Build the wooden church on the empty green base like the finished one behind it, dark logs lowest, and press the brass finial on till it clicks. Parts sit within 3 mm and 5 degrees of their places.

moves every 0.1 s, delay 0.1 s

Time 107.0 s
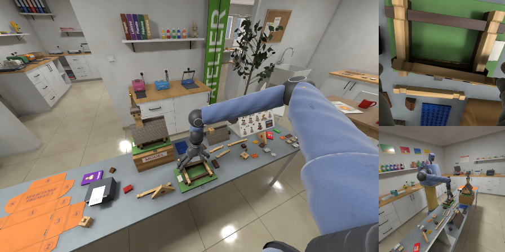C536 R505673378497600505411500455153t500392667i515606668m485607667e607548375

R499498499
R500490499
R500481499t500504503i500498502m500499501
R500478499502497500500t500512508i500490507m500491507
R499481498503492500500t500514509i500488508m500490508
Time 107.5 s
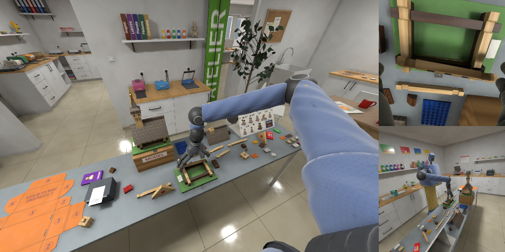C536 R506668378497600505411500455153t500394668i515605669m485606668e607546374

R499486498504488500500t500514507i500487508m500488508
R500491498506486501500t500512503i500487504m500486505
R500494497506485500500i500487502m500485503e509496496
R501495497507484500500t500502500i500489501e508496496
R500494497507484499500t500498500i500487500m500487500
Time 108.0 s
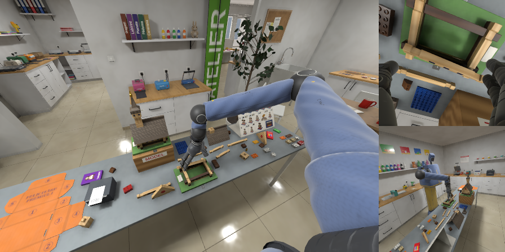C536 R506663378495599512422504438151t500413677i515586678m485587678e610541373

R501495497507485499500t500501500i500488500m500488500
R500496497506485499500t500509500i500488500m500488500
R501496497507485499500t500512500i500488500m500488500
R501496497507485498500t500511500i500488500m500488500
R501496496507485498500t500509500i500488500m500488500
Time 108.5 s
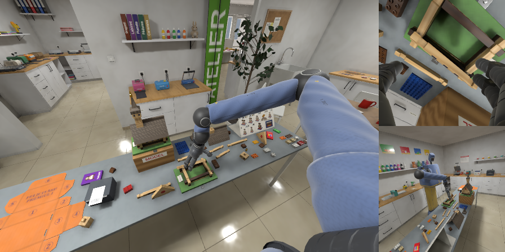C536 R506661378491597522443514419125t500420677i515567678m485568678e613541372

R501496496507485498500t500509500i500488500m500488500e508501496
R502497496508485498500t500509499i500488500m500488500e507500496
R502498496508486497500t500510499i500488500m500488500
R502498495507486497500t500511500i500488500m500488500
R502498495507486496500t500511500i500488500m500488500
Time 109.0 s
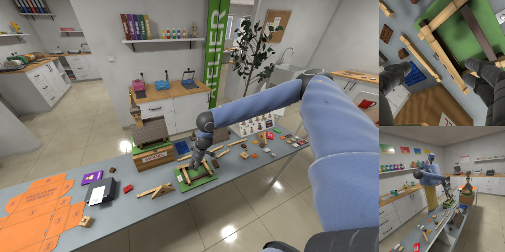C536 R507660376488593533470529409088t500437676i515547678m485548678e615540371

R502499495508486496500t500511500i500488500m500488500
R501499496508486496500t500510500i500488500m500488500
R502499495508486496500t500512500i500488500m500488500
R502500495508486495500t500512500i500494500m500489500
R502501495508486495500t500512500i500495500m500495500
